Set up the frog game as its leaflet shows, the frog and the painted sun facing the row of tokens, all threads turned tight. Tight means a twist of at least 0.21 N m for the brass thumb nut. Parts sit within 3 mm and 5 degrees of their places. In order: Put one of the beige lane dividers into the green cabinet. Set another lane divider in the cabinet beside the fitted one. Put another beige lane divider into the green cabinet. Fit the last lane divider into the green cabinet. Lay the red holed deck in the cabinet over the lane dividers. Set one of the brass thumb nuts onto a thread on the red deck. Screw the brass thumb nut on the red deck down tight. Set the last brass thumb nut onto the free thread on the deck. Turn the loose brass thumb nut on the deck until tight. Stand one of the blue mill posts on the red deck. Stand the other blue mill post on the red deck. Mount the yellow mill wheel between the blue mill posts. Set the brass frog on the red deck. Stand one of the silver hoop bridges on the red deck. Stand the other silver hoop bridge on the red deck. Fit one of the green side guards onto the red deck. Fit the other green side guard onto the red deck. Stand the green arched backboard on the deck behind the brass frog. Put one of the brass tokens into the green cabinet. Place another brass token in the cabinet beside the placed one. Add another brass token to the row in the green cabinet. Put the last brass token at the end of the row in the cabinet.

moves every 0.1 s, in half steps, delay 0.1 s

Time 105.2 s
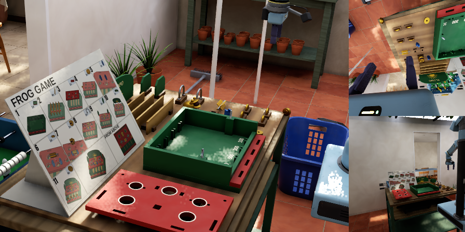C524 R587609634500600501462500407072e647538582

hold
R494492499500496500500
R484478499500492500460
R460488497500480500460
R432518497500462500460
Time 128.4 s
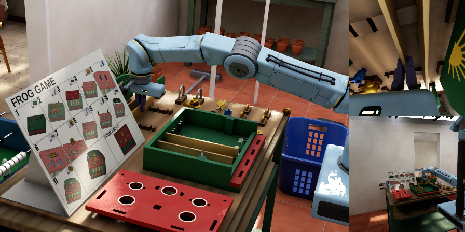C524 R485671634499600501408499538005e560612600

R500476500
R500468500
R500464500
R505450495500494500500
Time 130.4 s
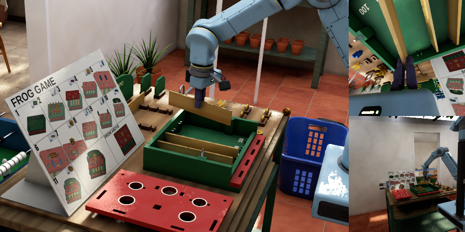C524 R529646588499600501439500421005e600554575

R524554476498480500500
R510550491500492500500
R502534498
R500518500
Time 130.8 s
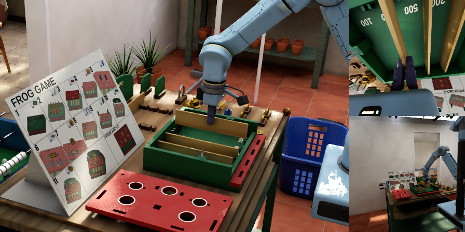C524 R537655579499600500462500407005e601553574

hold
hold
hold
hold
hold
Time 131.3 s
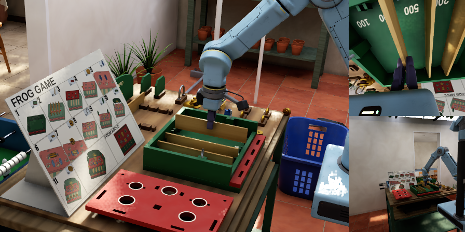C524 R537658579499600501462500408005e600554573

hold
R493504505
R487510506
R489512504
R496510501
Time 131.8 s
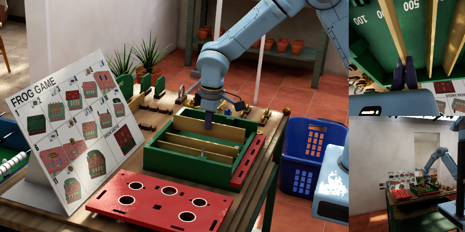C524 R536659580499600501462500408005e598555574

R500512500
R500518500
R500524500
R502528500
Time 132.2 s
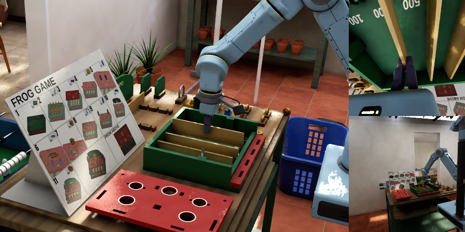C524 R535662580499600501462500408005e596556574

R502526500
R500520500
R500512500
hold
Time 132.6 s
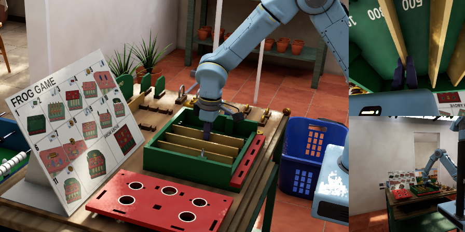C524 R535667580499600500462500408005e593558574

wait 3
R500504500500500500510
R500504500500500500508
hold
hold
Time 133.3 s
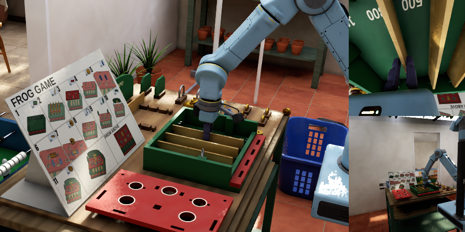C524 R535668580499600500462500408014e593559574

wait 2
R500484500
R498468498
R496452499500502500500
R491444507500506500509
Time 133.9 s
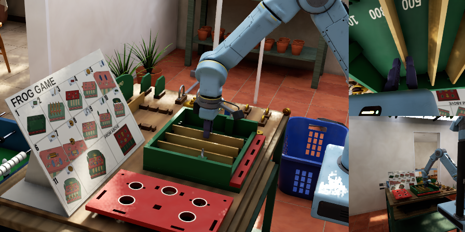C524 R535665580499600500462500408014e595557574

R471450530500524502500
R446464556501542504500
R429486571501554504500
R425500575501558506500e448540510
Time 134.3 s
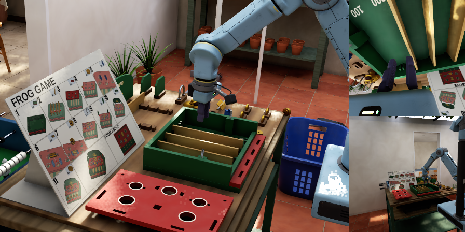C524 R531655584498600501450499413023e596556575

R422506580499562508500e441548513
R420508580499562508500
R422508580499560508500
R423508576499560508500
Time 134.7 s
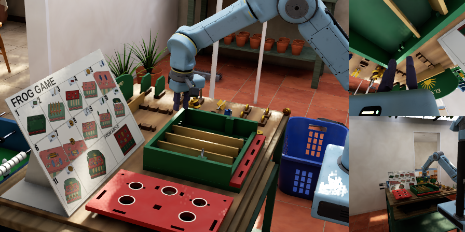C524 R512654603494600502415496448023e584567578

R422506578498560510500
R425506577496558510500
R427508575496556510500
R429508571496554510500
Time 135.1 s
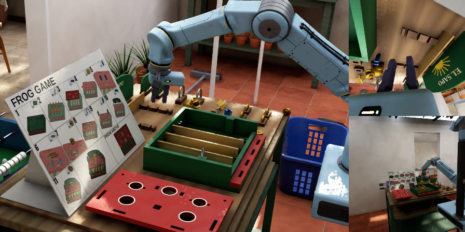C524 R495656619489599504401490490023e572581585

R439510561497546508500
R451514551497538506500
R456516543497532506500
R464520533497524506500
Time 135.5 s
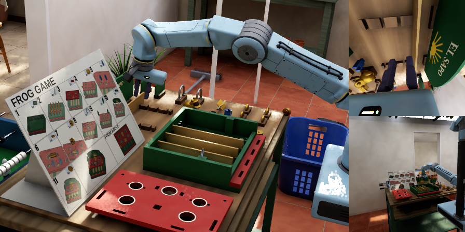C524 R482658633486599506404485526023e563600595

R476526520499514504500
R487520508500506502500
hold
hold
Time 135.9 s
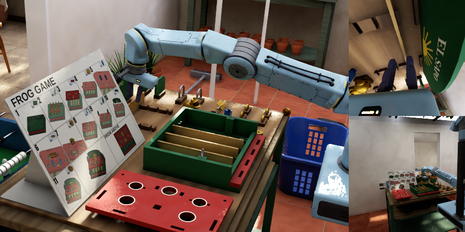C524 R477663637485599506409484538023e560615603

hold
hold
hold
R500512500
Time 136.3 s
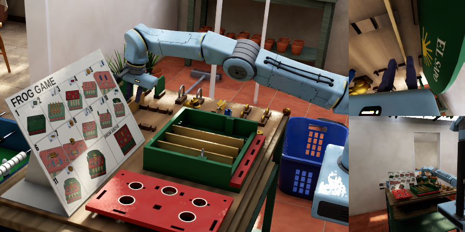C524 R476663638485599506409483538023e560615603

R498524500500500502500
R498528502
R498522502
R500518502
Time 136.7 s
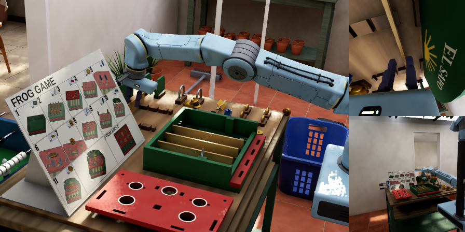C524 R476667638484598506409483538023e559615603

R500514500
R502506498
hold
hold
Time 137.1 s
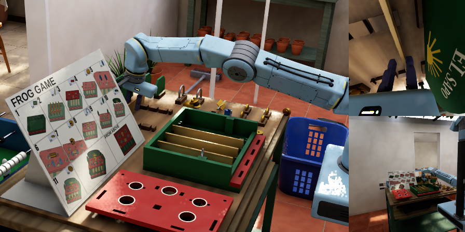C524 R476670638484598506409483538023e559615602

hold
R500500500500500500484
hold
hold
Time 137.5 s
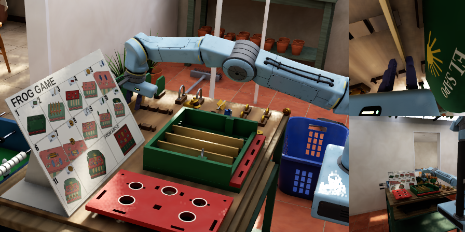C524 R476670638484598506409483538019e559615602

hold
hold
hold
R500500502500500500497
hold
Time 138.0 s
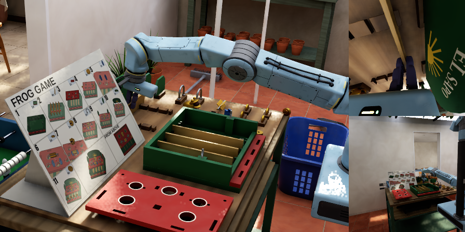C524 R476670637484599506409483538007e559615602

R498500502
hold
hold
hold
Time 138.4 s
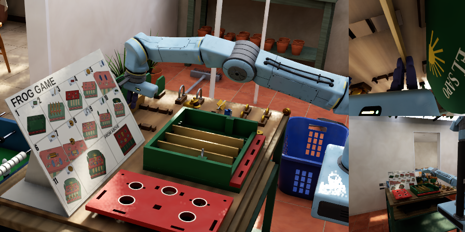C524 R477670637485599505409484538006e559616602

hold
R495494503
R495488503
R493484503
R493484503
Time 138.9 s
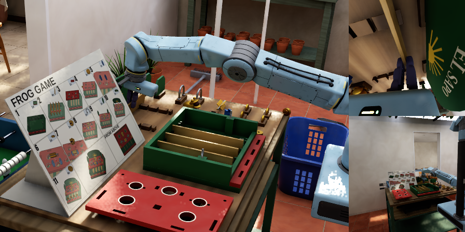C524 R477669637485599505409485538005e559615602

R493488503
R495490503
R498494502502500502500
hold
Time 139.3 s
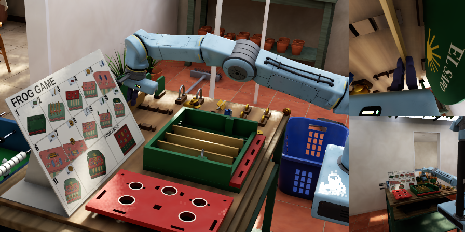C524 R477667637486599505409485538005e559615603

R498496500
R500494500500500500500
R500488500
R502482500502500502500
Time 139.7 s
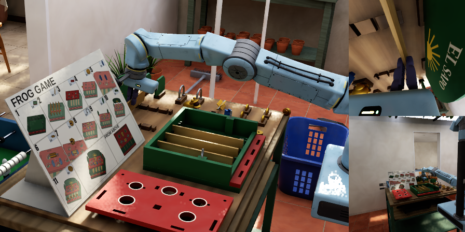C524 R477666637486599505409485538005e559614602

R504468499
R509456493500498500500
R522446487500488498500
R539436474503478496500
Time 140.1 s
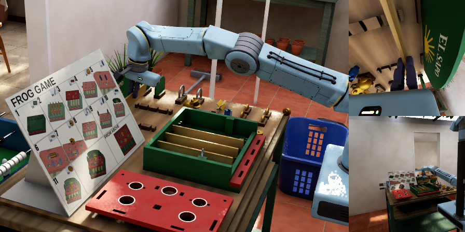C524 R479659637485599506408484536005e561609601

R553448462503468494500
R559472459503460494500
R564484454503454492500
R574484445505448493500
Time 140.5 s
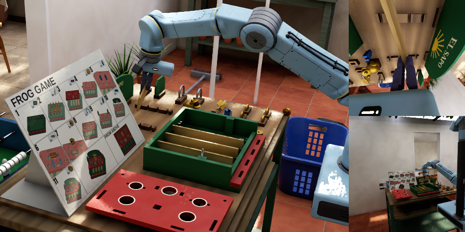C524 R490650629487599504401487511005e568589592

R583486439506442491500
R589486438504438490500
R587488437502438490500
R587488439501440492500
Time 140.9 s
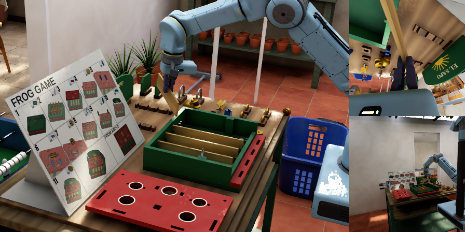C524 R508647616491600503406493467005e581570584

R587488437501438492500
R587488439501440492500
R585492439501440492500
R585498441499440492500
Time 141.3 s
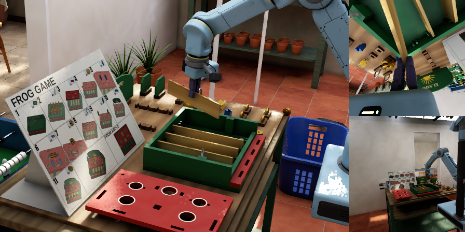C524 R528644603495600502431498428005e596556580

R578510446499444492500
R555534460499460496500
R528552478498478498500
R511554494
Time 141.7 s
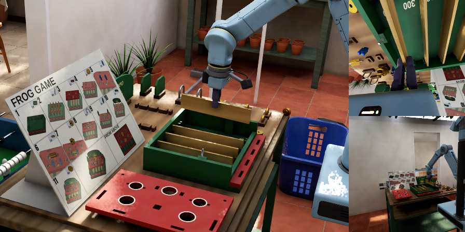C524 R541647593498600501458500409005e607550578

R504540499
R500518500
hold
hold
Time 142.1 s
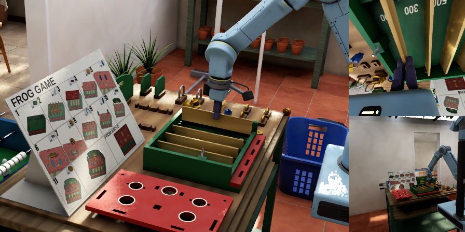C524 R542656592499600500462500408005e603552579

hold
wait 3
R493508503
R489516504500498498500
R491516505
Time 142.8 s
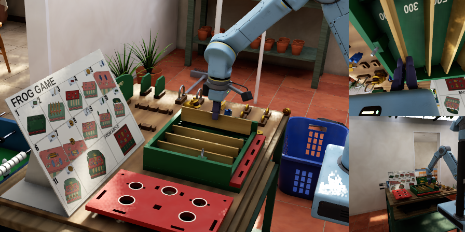C524 R542657592499600500462500408005e602552579

R496510501
R500510500
R500516500
R500524500
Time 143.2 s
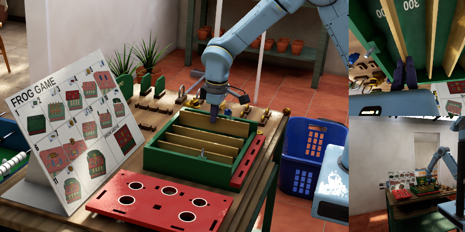C524 R541660593500600500462500407005e600554579

R500530500
R502528500
R500520500
R502512500
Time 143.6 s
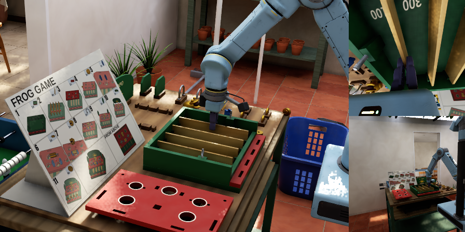C524 R541665593500600500462500407005e597556580

hold
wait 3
R500504500500500500508
hold
hold
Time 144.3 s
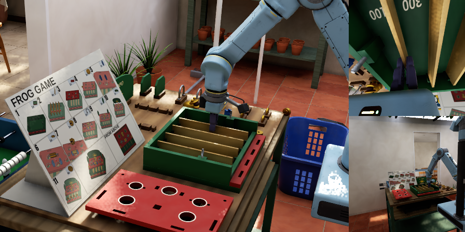C524 R541666593500600500462500407005e596557580

hold
R502500502
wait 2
R500484500
R498466498
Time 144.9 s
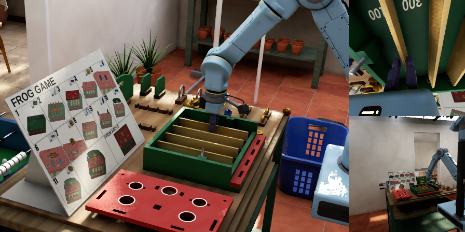C524 R541667593500600500462500407014e596557580

R499446496
R494438489500500500540
R482440459502500502540
R468452424503500507540
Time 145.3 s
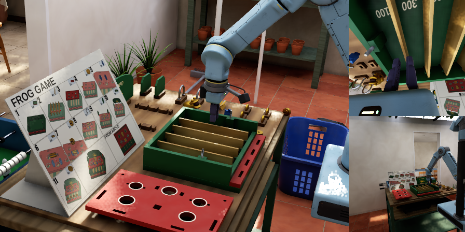C524 R540658592500600500462500407014e601553579

R460470400503500509537
R455486393503500509500
R453496389505500509500e484514439
R455498389505500509500
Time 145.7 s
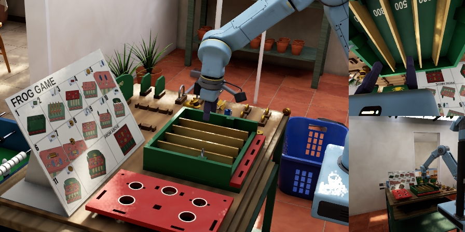C524 R532649572494600502462500407060e603552569

R455500389504500511500
R455504391502500511500
R455512389503500509500
R455518391505500509500
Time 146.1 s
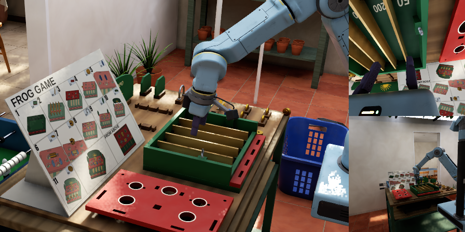C524 R523649548487599505462500407060e599557556

R455524391504500511500
R457528394502500511500
R457530394502500511500
R455532393504500511500
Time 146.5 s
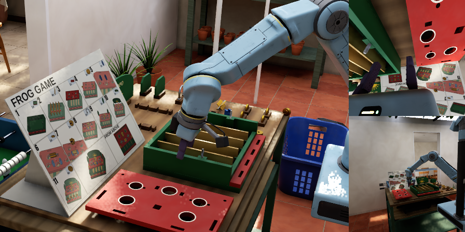C524 R513654524480598508462500408060e592567542

R458534400505500509500
R459538414503500509500
R467540440501500506500
R481534470
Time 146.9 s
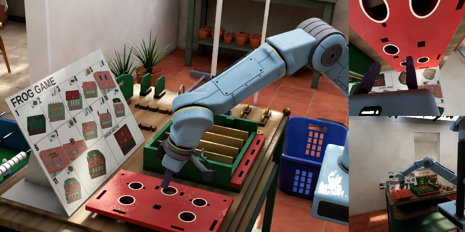C524 R504661502474596511462500408060e586581527

R489520492
hold
hold
hold
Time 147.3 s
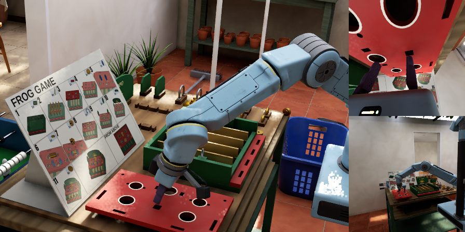C524 R502666498473596511462500408060e584587524

hold
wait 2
R500508500
R502514500
R502516500
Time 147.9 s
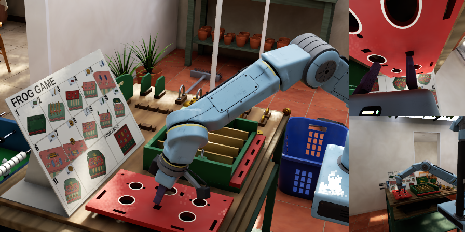C524 R502667498473596511462500408060e584587524

R500512500
R502508498
R504504499
R504504499497500493500
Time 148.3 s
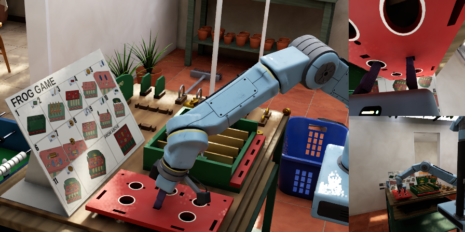C524 R502670498473596511462500408060e584588524

R500506498494500485500
R500510500491500478500
R500510500488500476500
R500510502486500473500
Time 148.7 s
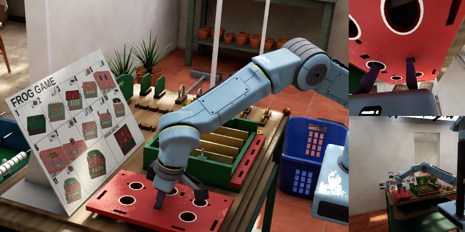C524 R503671498484599506462500408060e580590527

R500508502488500474500
R500504502493500483500
R500504502
hold
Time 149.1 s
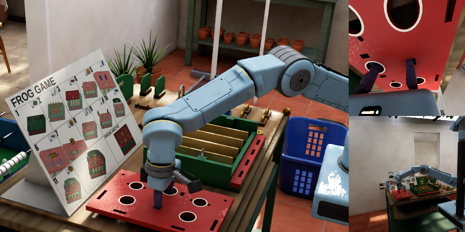C524 R503672498500600499461499408060e573597532

hold
hold
R500500500502500500460
R500500500502500500460
R500500500500500500460
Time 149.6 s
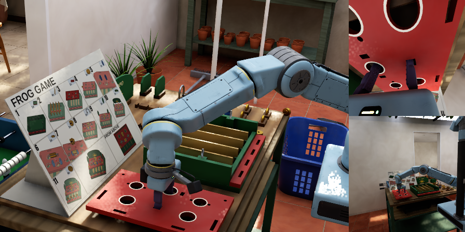C524 R503672498500600500461500408054e573597532

R500500500500500500460
R500500500500500500490
R500500500500500500490
R500500500500500500490
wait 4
R500478502500502500500
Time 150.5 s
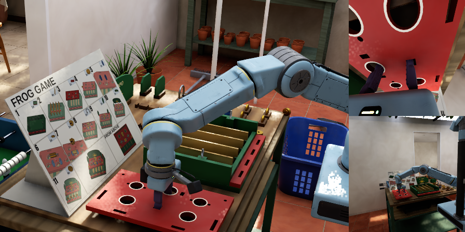C524 R503672498500600500462500408049e573597531

R501454508500506500500
R506434525500516502500
R513432545500526500500
R515442555500532500500
